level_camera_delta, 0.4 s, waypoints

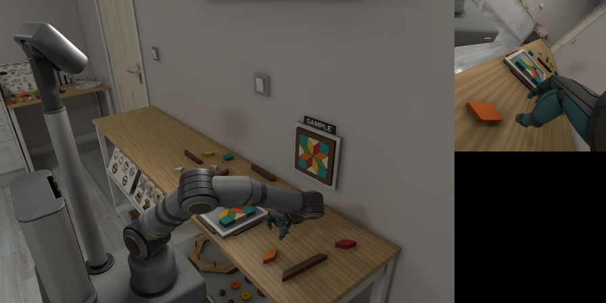R 115 699 836, -7 99 12, -52 -14 84, 24, tips 13 14 104, 13 65 105, 5 37 62. Base. Camera 764, -2 44 90, 100 5 0

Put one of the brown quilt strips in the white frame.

R572509408491505494500t500500500i500500500m500500500
